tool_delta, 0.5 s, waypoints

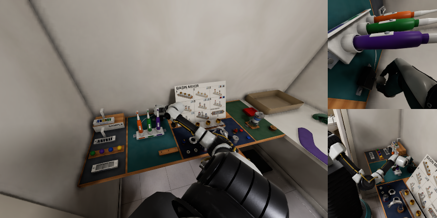R -34 571 627, -8 72 69, -100 -5 -6, 10, tips 15 29 124, 15 62 125, 7 45 63, -10 43 56, -22 42 51. Base. Head -44 39. Camera 636, 1 64 77, 100 -1 0

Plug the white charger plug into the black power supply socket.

R500499500510539509490t503522493i504477491m500500501r500499500l501500500 B500500500 E501500
